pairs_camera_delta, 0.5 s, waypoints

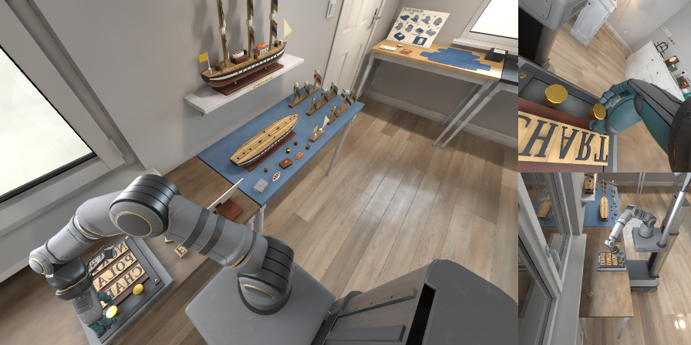R -400 376 526, -1 65 76, 46 68 -57, 33, tips 13 16 104, 20 62 105, 5 62 106. Base. Head -48 50. Camera 697, 0 -65 -76

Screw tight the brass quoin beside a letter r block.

position x=+0 y=+2 z=+2 rotation rx=+0.5 ry=-45.5 rz=-53.3 grip=-10 thumb thumb_x=+0 thumb_y=+5 thumb_z=+0 index index_x=+0 index_y=-4 index_z=+0 middle middle_x=+0 middle_y=-6 middle_z=+0 | base forward=+0 left=+0 turn_left=+0.0 | head pan=+0.1 tilt=+0.0
